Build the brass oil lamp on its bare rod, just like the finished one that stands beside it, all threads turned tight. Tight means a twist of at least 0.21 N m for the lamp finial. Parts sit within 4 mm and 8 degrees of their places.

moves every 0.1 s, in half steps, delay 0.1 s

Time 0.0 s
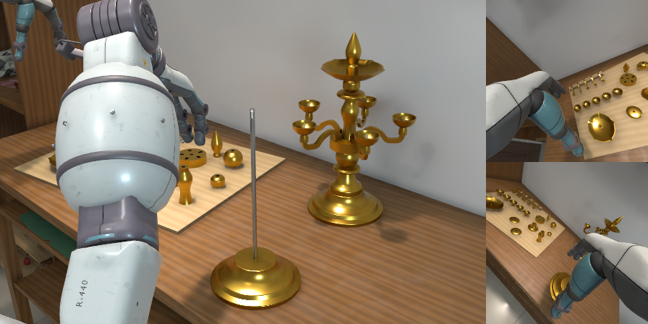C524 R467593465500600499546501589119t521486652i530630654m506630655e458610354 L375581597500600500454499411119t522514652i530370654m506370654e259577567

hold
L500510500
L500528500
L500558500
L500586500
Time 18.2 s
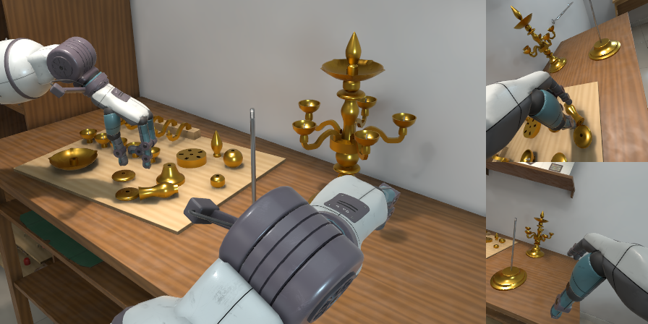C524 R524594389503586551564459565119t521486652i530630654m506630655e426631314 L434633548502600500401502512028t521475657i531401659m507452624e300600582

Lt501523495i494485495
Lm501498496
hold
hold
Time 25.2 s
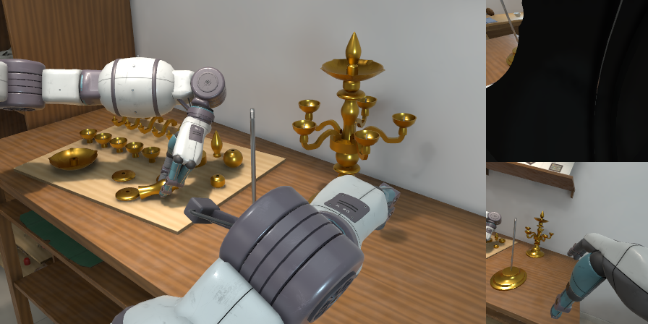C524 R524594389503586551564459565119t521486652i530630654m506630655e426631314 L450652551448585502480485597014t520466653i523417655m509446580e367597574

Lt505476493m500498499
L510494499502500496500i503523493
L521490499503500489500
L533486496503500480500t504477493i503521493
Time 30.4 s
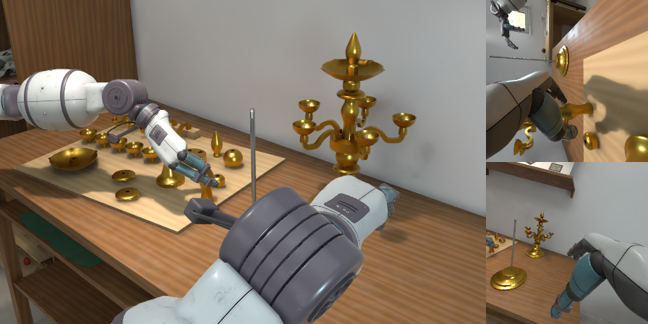C524 R524594389503586551564459565119t521486652i530630654m506630655e426631314 L475643546569568524469498595039t522483653i521401655m509445595e322608579

L499482501
L500486500
L501488501m500500499
L500494500
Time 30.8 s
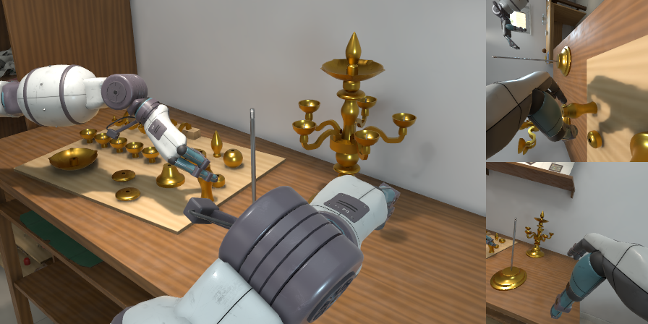C524 R524594389503586551564459565119t521486652i530630654m506630655e426631314 L475640546569568524469498595039t522483653i521401655m509446594e322607580

L500496500
hold
hold
L500486500
L500468500t500502500i500498500
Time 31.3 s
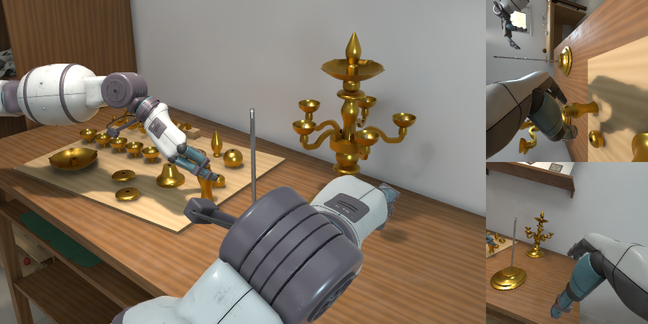C524 R524594389503586551564459565119t521486652i530630654m506630655e426631314 L475639546569568524469498595039t522483653i521401655m509446593e323607580

L497444506497498503500t500505500i500495500
L490434510494496508500t500509500i500492500
L481444524487490521500t500510500i500491500
L470466535479484534500i500493500
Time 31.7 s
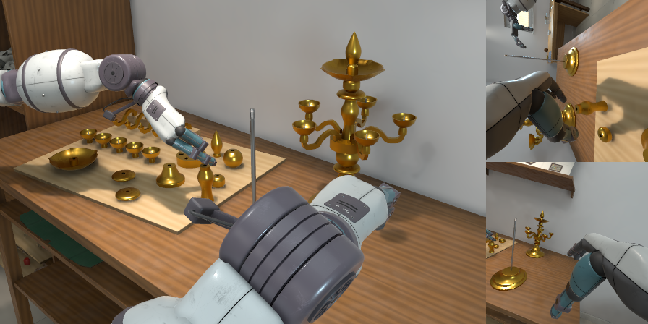C524 R524594389503586551564459565119t521486652i530630654m506630655e426631314 L474628547566571524467499594048t521489653i521395655m509446593e323603582

L461488549474480545500e508460517
L456498556471478547500e510462516
L455502560469476552500e512466513
L452506560469474552500
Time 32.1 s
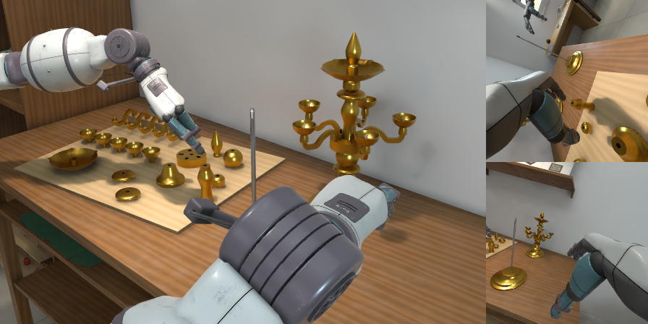C524 R524594389503586551564459565119t521486652i530630654m506630655e426631314 L464626556540590516453505588056t521494653i521390655m509446593e325595585

L453504561469474552500
L453508561469476552500
L455508560469476552500
L455510560469476552500
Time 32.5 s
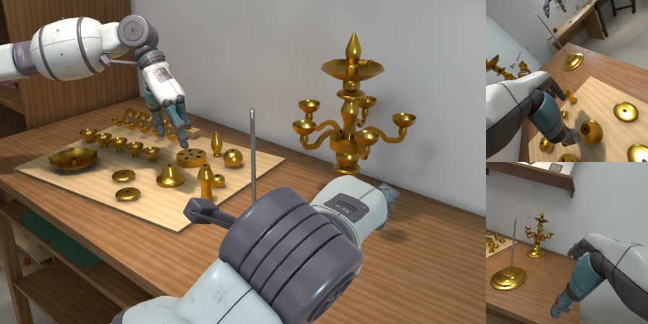C524 R524594389503586551564459565119t521486652i530630654m506630655e426631314 L453628568504600499437504578056t522494653i521390655m509446593e327591587

L455512560471476550500
L456516556474478548500
L468534542479482536500e518498499
L480550528487488524500e514506497
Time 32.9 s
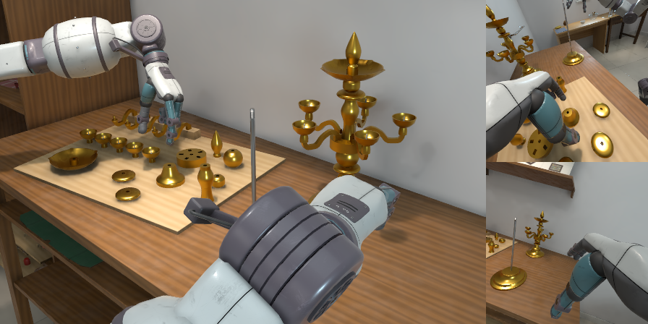C524 R524594389503586551564459565119t521486652i530630654m506630655e426631314 L443630578474594477426496567056t522494653i521390655m509446593e331589587

L490554513494496514500
L496542504
L500524500
L500510500501500499500
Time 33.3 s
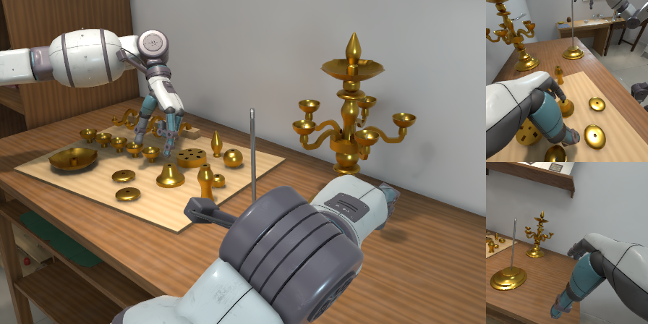C524 R524594389503586551564459565119t521486652i530630654m506630655e427631314 L440639580467590471424493565056t522494653i521390655m509446593e334591586

hold
hold
hold
L501508501500498500500
L501516501501498499500
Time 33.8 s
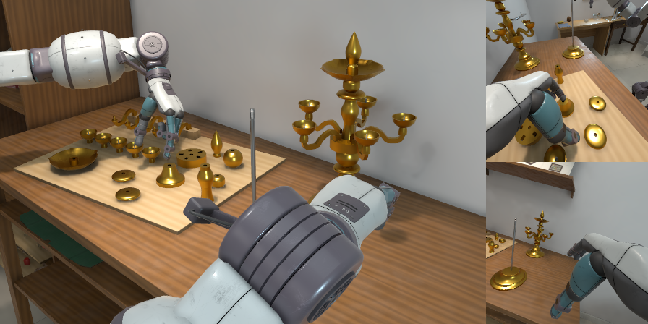C524 R524594389503586551564459565119t521486652i530630654m506630655e427631314 L440640580468590472424493564056t522494653i521390655m509446593e334592586

L500520500
L500516500
hold
hold
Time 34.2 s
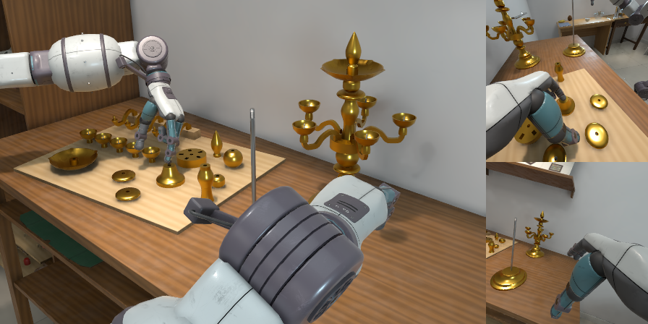C524 R524594389503586551564459565119t521486652i530630654m506630655e427631314 L441643580468591472423493564056t522494653i521390655m509446593e333593586

L500500494
L502500487
L505500473
L508500462
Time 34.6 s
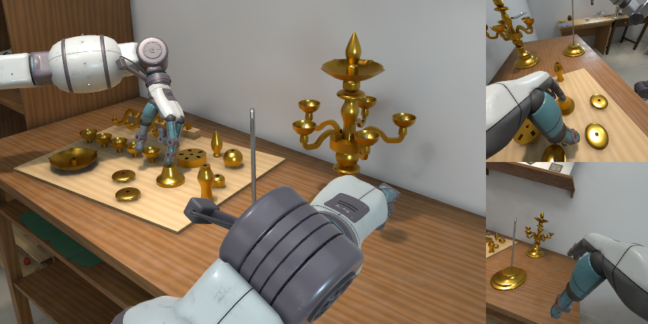C524 R524594389503586551564459565119t521486652i530630654m506630655e427631314 L441643579468591472423493564056t522494653i521390655m509446593e333593585

L510502446
L511502439
L511498437e499504499
L511498437e500502497
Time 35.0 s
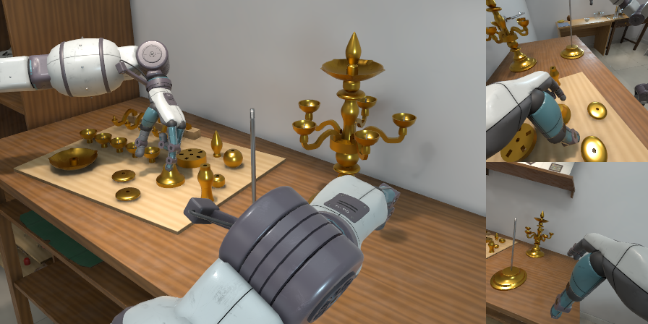C524 R524594389503586551564459565119t521486652i530630654m506630655e427631314 L443643570468591472423493564056t522494653i521390655m509446593e333595585

L510500435e502506496
L511502434e503510494
L510504435e504512496
L511500437e507510496
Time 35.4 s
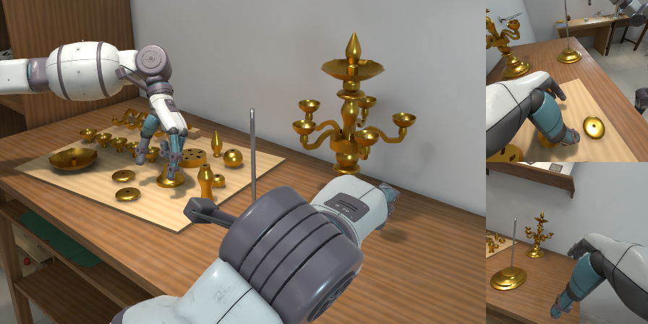C524 R524594389503586551564459565119t521486652i530630654m506630655e426631314 L445644557468591472423492564056t522494653i521390655m509446593e333596584

L511500437
L511498437
L511500437
L510500435
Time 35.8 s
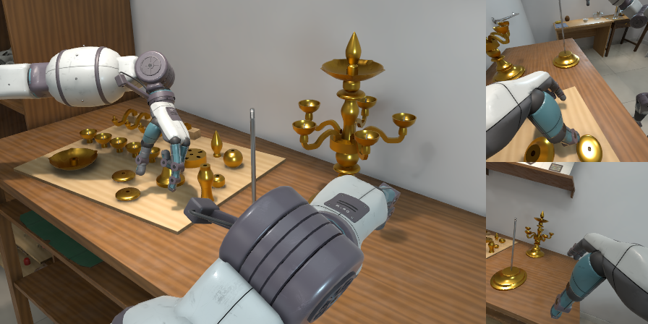C524 R524594389503586551564459565119t521486652i530630654m506630655e427631314 L447644544468591472423492564056t522494653i521390655m509446593e335598583

L511500437
L510500438
L510500446
L508502456e511504495
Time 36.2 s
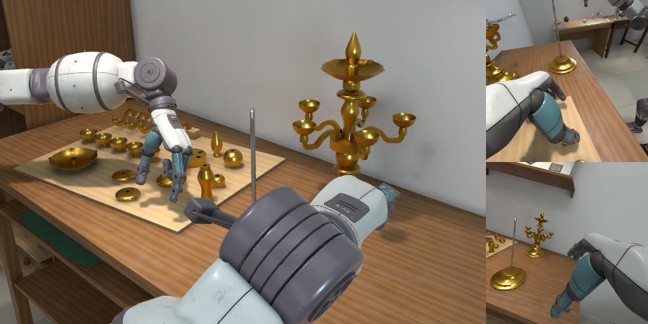C524 R524594389503586551564459565119t521486652i530630654m506630655e427631314 L450643531468591472423492564056t522494653i521390655m509446593e338601581

L505500476
L500498492
L500490500
L500482500497498500500
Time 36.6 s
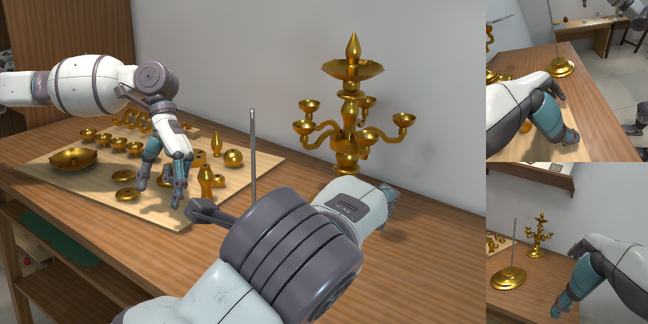C524 R524594389503586551564459565119t521486652i530630654m506630655e426631314 L451644525468591472423492564056t522494653i521390655m509446593e340601581

L504482499496486498500
L509490495493474498500
L511498492490460498500
L514502489489450497500
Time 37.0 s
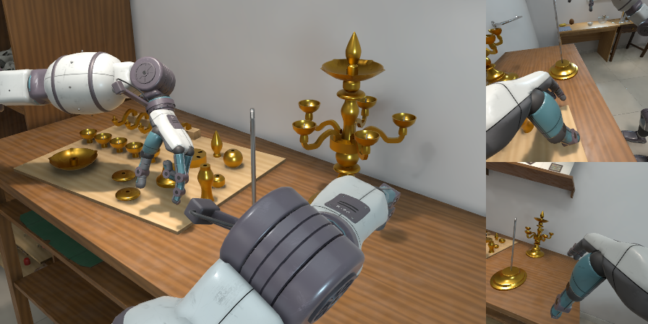C524 R524594389503586551564459565119t521486652i530630654m506630655e426631314 L452641525471590467418494557056t522494653i521390655m509446593e338601581

L514504486487444495500
L516504485486442494500e442504506
L515506483485442495500
L515506483486444497500
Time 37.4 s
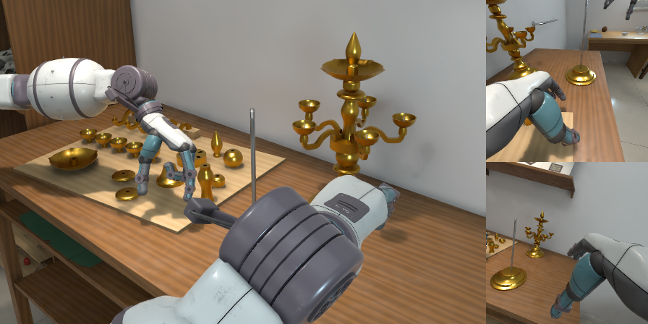C524 R524594389503586551564459565119t521486652i530630654m506630655e426631314 L456641522488587453403499524056t522494653i521390655m509446593e327603582

L515506483487448495500
L513510485490456496500
L507520490493472496500
L503528494497486497500
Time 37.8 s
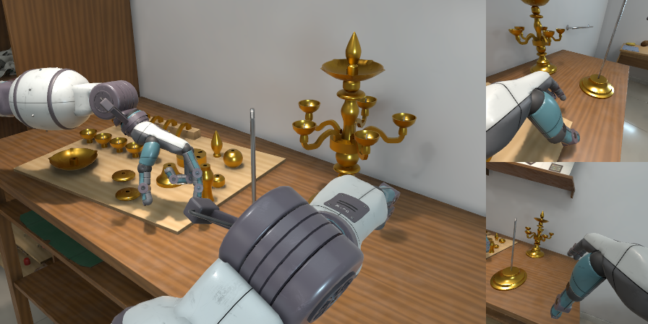C524 R524594389503586551564459565119t521486652i530630654m506630655e427631314 L459642518508583444401502489056t522494653i521390655m509446593e320605581

L501522499
hold
L501500501500500500500
hold
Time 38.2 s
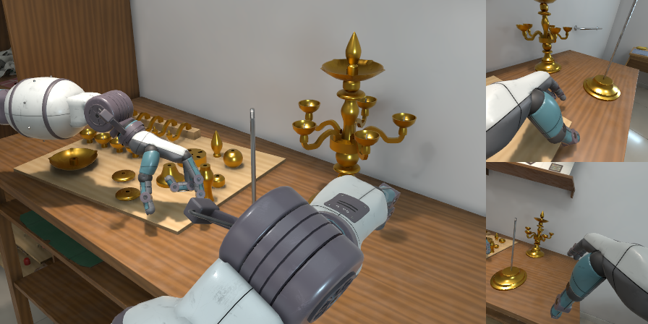C524 R524594389503586551564459565119t521486652i530630654m506630655e427631314 L460646518512582444402503483056t522494653i521390655m509446593e318608580

hold
L497488503500502500500
L494478508501504501500
L484472532504514502500
L469476557506524503500
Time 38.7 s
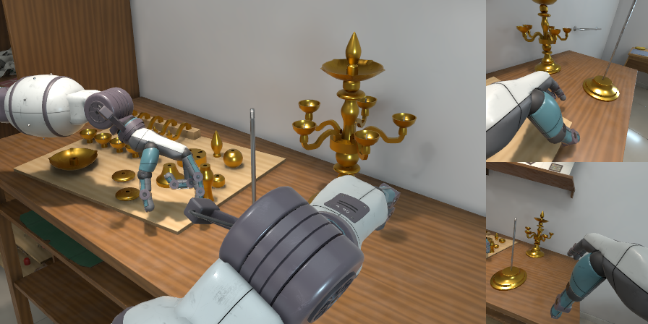C524 R524594389503586551564459565119t521486652i530630654m506630655e427631314 L460644518511582444401503484056t522494653i521390655m509446593e318607580

L454474588507536504500
L444468606508546506500
L448466622510552504500
L458468629510554504500
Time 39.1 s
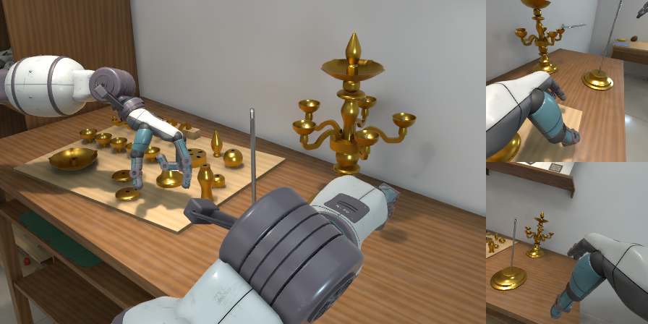C524 R524594389503586551564459565119t521486652i530630654m506630655e427631314 L451639534497585447400500506056t522494653i521390655m509446593e314597585

L470472634511556503500
L480474635513556505500e565476507
L487478628511552503500e575474506
L492484616511546503500
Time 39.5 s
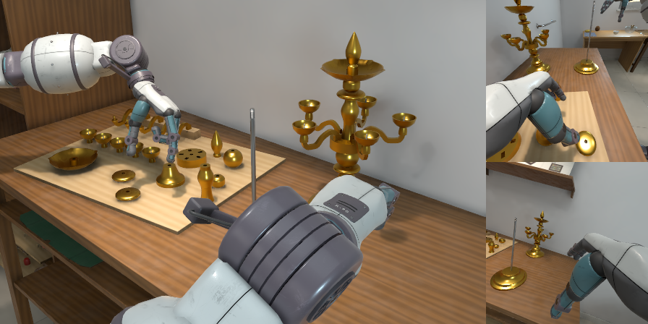C524 R524594389503586551564459565119t521486652i530630654m506630655e426631314 L443633560479588459409498542056t522494653i521390655m509446593e321593587

L494510586508534503500
L497532558508524503500
L498548530
L500542511
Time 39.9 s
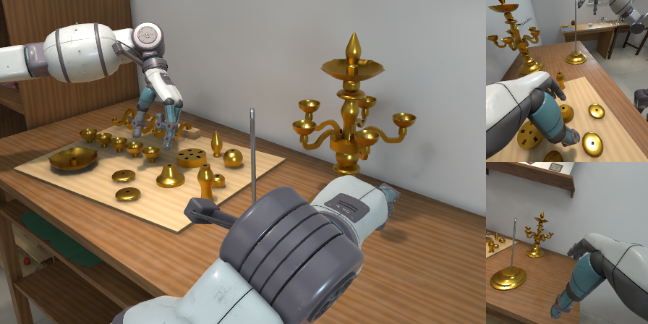C524 R524594389503586551564459565119t521486652i530630654m506630655e426631314 L441634579469590470422494562056t522494653i521390655m509446593e332591586

L499528501501502501500
hold
hold
hold
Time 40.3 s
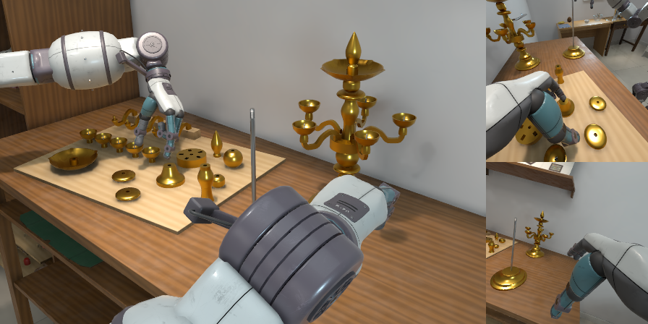C524 R524594389503586551564459565119t521486652i530630654m506630655e426631314 L440640580468590471424493564056t522494653i521390655m509446593e334592586

L499510501
L497522503
L497526500
L500520500501498499500
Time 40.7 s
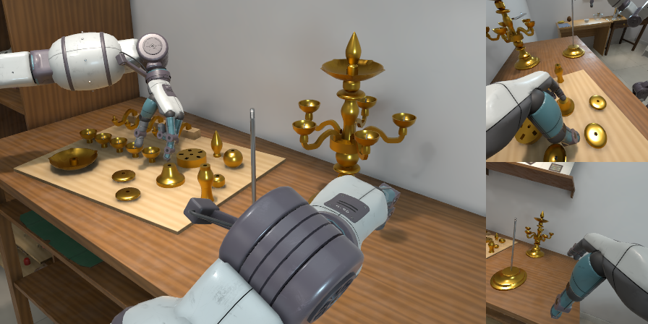C524 R524594389503586551564459565119t521486652i530630654m506630655e426631314 L440642581468590472424493564056t522494653i521390655m509446593e334593585

L500510500
hold
L500504494
L502504487i500501500
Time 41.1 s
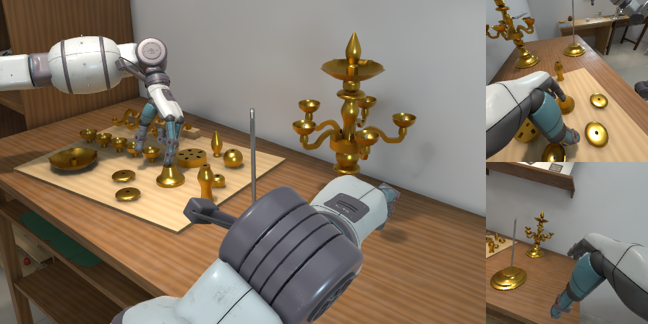C524 R524594389503586551564459565119t521486652i530630654m506630655e426631314 L440644581469591472423494563056t522494653i521389655m509446593e333594585

L505504473
L505504459
L508504445i500497500e500502500
L510504435
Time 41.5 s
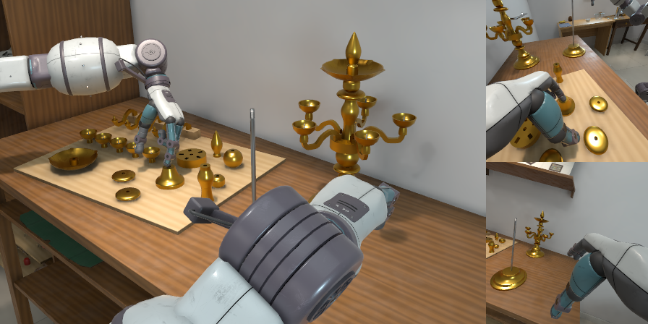C524 R524594389503586551564459565119t521486652i530630654m506630655e426631314 L441644577469591471423494563055t521494653i521393655m509446593e332595585

L511504431i500495500
L511506431i500494499
L511506434
L511506434i500493499
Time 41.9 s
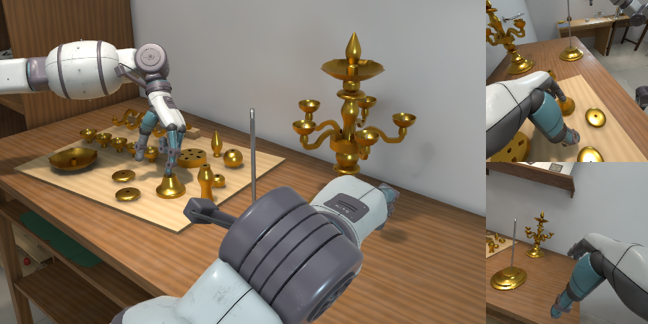C524 R524594389503586551564459565119t521486652i530630654m506630655e426631314 L443644564469591472423493563055t521495653i521393655m509446593e332596584

L511504431
L511504431i500494500e511508495
L511504431e513506496
L510504432
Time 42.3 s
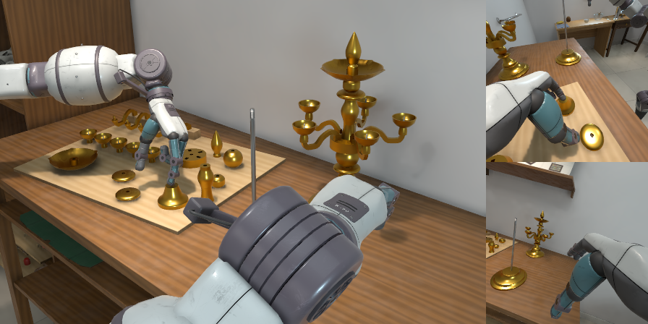C524 R524594389503586551564459565119t521486652i530630654m506630655e426631314 L446644551469591472423493563056t521495653i521390654m509446593e333598583

L511506431
L511506431
L513506430
L510506429500502503500i501494500
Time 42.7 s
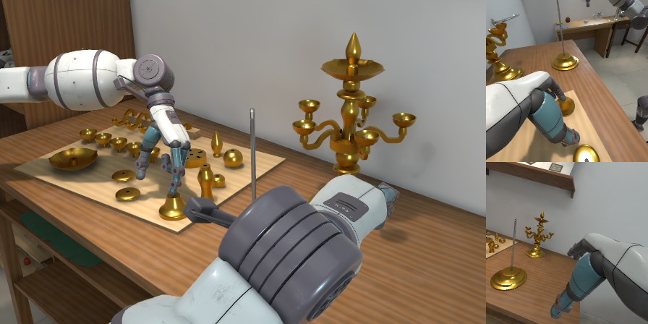C524 R524594389503586551564459565119t521486652i530630654m506630655e426631314 L448644539469591472423493563056t521495653i521391655m509446593e336600582

L508506439
L507506452
L504506469i501494500
hold
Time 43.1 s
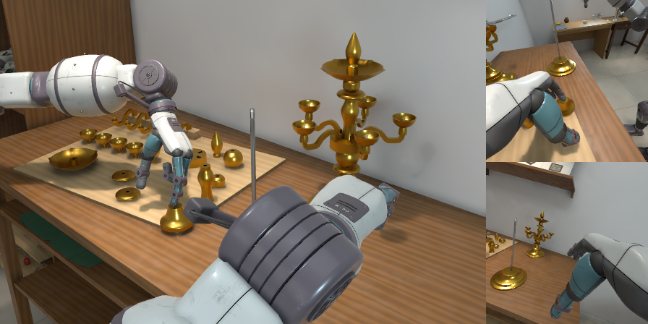C524 R524594389503586551564459565119t521486652i530630654m506630655e426631314 L450644528469591472423493563056t521495653i521391655m509446593e339603580

L500496494i500493499
L500488497499498501500e501488504
L504484496497488500500i500497499e490490507
L509490495494474500500i500503500
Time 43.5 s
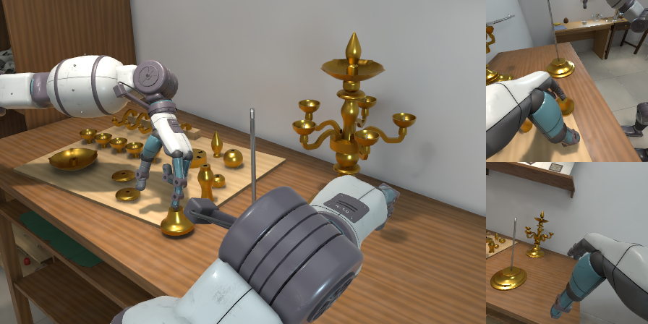C524 R524594389503586551564459565119t521486652i530630654m506630655e426631314 L451643525468590471423493563059t521495653i522385654m509446593e340602580

L511500492490460498500i500505500
L514502489489450497500
L516502488487444495500i499503500
L516504485487442495500
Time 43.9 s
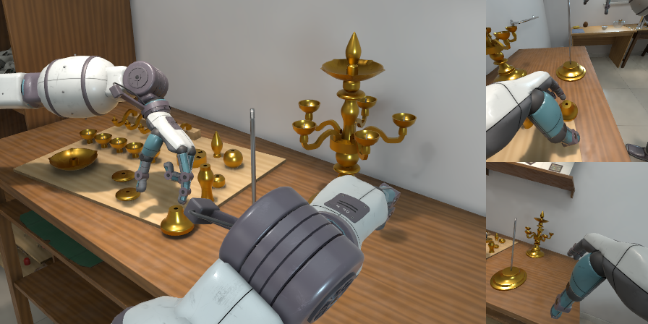C524 R524594389503586551564459565119t521486652i530630654m506630655e426631314 L453642524478589460410497543057t521494653i522388654m509446593e333603581

L516504485487442495500
L516504485487444495500
L515506483486448494500e458510496
L512510486489456494500
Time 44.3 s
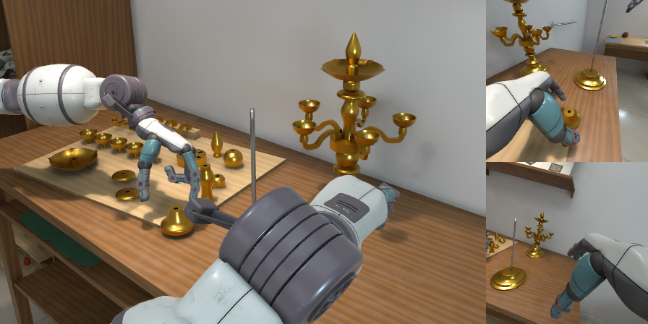C524 R524594389503586551564459565119t521486652i530630654m506630655e426631314 L458642520498585448400500505056t521494653i521390654m509446593e323605581

L507520490493472496500
L504526496497486500500
L501522499
L500510500500498500500
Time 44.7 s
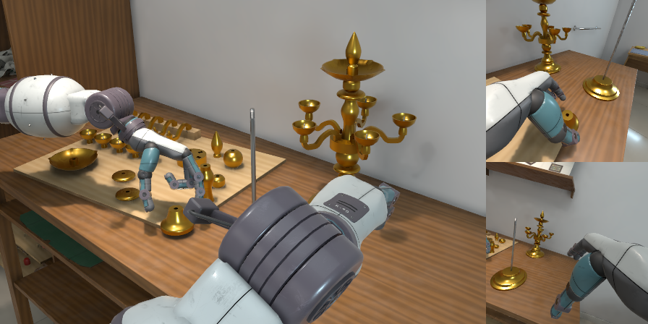C524 R524594389503586551564459565119t521486652i530630654m506630655e426631314 L460646518511582444401502483056t521494653i521390654m509446593e318608579

hold
hold
hold
L501514499t500498500i500502500
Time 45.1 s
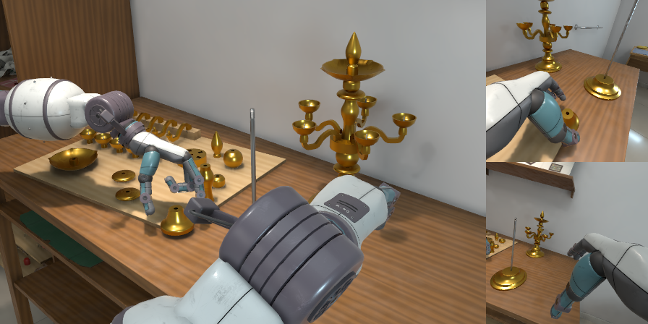C524 R524594389503586551564459565119t521486652i530630654m506630655e426631314 L460647518512582444402502482056t521494653i521390654m509446593e318609579

L501528499
L501542499499500499500
L501542501
L500540500
